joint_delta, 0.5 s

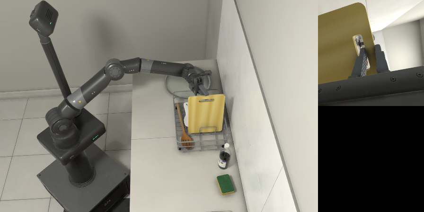R joints -75 57 -33 56 -72 74 17, 622 569 298, 91 -41 9, -7 7 100, 20. Camera 1271 -373 1630, -46 43 -78, 73 68 -6

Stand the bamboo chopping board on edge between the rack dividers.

R497506499502497502504510
